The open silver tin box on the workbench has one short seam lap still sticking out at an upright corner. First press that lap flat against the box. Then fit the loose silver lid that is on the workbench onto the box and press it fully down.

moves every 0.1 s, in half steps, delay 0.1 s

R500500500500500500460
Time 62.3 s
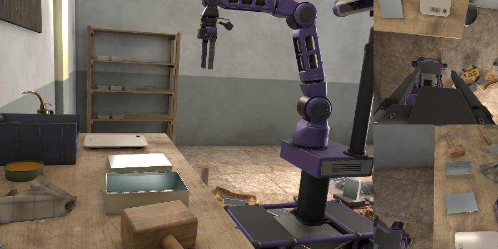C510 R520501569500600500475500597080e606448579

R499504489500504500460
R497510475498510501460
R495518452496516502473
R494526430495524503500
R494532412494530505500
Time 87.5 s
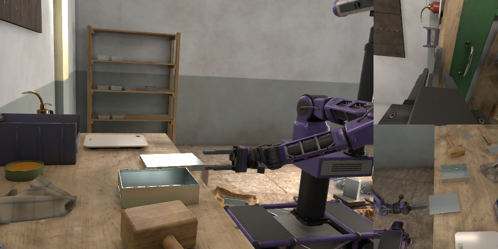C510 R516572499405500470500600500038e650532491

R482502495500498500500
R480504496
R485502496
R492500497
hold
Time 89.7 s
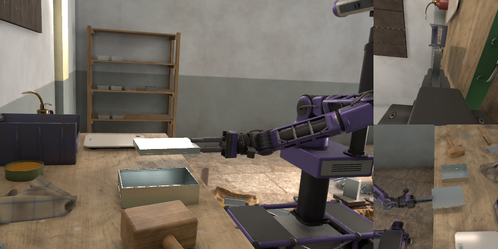C510 R506557489405500470499600501017e646521492

R507498411502502504500e536542501
R509502410503500505500e527552501
R507500411503500505500e525556502
R505498412502502504500
R507498411504502503500e516584506
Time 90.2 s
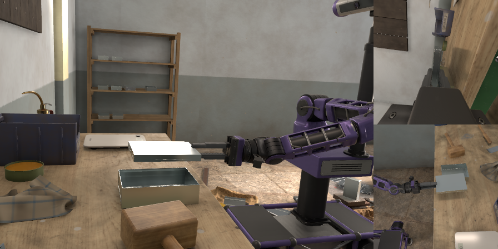C510 R507556465404497472496600503017e652535492

R508500413504502503500e510610511
R508498413502500504500e492642521
R508498414502500504500e469658532
R506504433502500504500
R506506455
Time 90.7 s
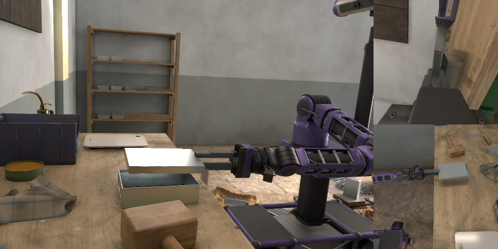C510 R509556442404497474495600506017e648569498

R501498479
hold
R500498500501500502500
hold
hold
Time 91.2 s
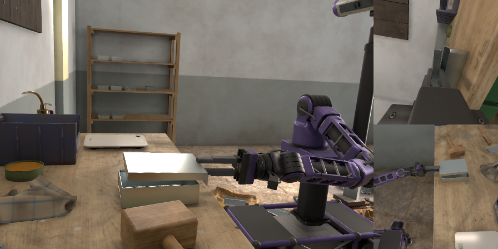C510 R510557437404496473494600507017e646572499

hold
hold
R499508503500500500507e505488496
R499516503501500497500e507488497
R501518502e503500501
R499518503e499510503
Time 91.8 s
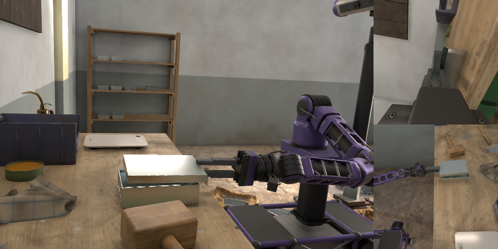C510 R510559438404497473495600507017e647570498

R498512501
R497506504
R496504506
R497502508
R496502506
